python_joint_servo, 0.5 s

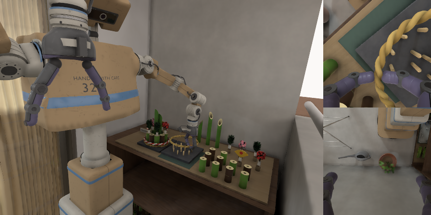R joints 141 34 -109 114 -83 42 76, 324 -249 467, 0 0 -100, 0 100 0, 126, tips 0 -74 146, 0 74 147. L joints 12 71 -35 102 -72 -23 71, 243 476 88, 0 0 -100, -82 57 0, 8, tips 0 14 129, 0 -10 131. Torso joints 606. Base. Camera 656 -423 560, -56 79 -23, 81 59 5
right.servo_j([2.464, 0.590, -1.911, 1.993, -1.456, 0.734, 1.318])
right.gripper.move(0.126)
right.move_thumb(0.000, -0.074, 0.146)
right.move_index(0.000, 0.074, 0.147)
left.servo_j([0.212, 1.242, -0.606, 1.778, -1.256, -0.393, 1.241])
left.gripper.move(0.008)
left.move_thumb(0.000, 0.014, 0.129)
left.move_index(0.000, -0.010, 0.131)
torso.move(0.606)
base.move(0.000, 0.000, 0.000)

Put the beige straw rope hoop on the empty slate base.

right.servo_j([2.464, 0.589, -1.911, 1.991, -1.456, 0.734, 1.317])
left.servo_j([0.196, 1.193, -0.626, 1.699, -1.206, -0.413, 1.196])
left.gripper.move(0.000)
left.move_thumb(0.000, 0.008, 0.126)
left.move_index(0.000, -0.001, 0.126)
